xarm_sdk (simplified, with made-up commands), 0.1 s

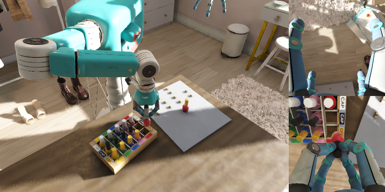R 353 -433 132, 0 -1 -100, 94 33 0, 10, tips 0 -11 123, 13 0 123, 0 13 123, -11 0 123. L 476 194 302, 0 0 -100, 0 -100 0, 126, tips 0 73 123, 73 0 123, 0 -73 123, -73 0 123. Base. Camera 518 -907 692, -25 69 -68, 94 33 -1
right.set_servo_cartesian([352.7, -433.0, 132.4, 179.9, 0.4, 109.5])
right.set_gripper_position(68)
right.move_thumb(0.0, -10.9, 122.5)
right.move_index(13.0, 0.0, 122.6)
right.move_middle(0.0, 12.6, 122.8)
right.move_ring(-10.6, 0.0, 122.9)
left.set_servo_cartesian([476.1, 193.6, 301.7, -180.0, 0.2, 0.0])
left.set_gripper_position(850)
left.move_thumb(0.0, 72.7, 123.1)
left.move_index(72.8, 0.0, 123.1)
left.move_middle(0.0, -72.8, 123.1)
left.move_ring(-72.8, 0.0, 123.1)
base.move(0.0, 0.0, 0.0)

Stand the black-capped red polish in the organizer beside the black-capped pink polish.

right.set_servo_cartesian([319.2, -433.4, 125.1, 180.2, 0.2, 109.5])
right.set_gripper_position(0)
right.move_thumb(0.0, 3.7, 113.5)
right.move_index(-8.1, 0.0, 109.4)
right.move_middle(0.0, -9.6, 108.6)
right.move_ring(11.0, 0.0, 108.8)
left.set_servo_cartesian([475.8, 193.6, 301.9, -180.0, 0.1, 0.0])
